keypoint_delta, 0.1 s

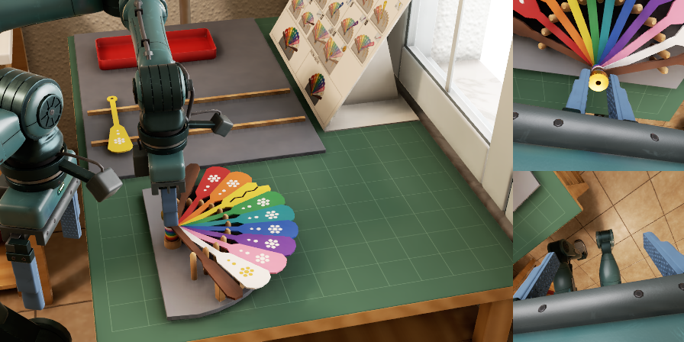R -228 611 685, 0 100 0, -15 0 -99, 110. L -125 733 933, 0 100 1, 15 0 -99, 23. Base. Camera 808, 0 58 82, 100 0 0

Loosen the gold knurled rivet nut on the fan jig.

R500500500 L501500500504500526493500473 B500500500
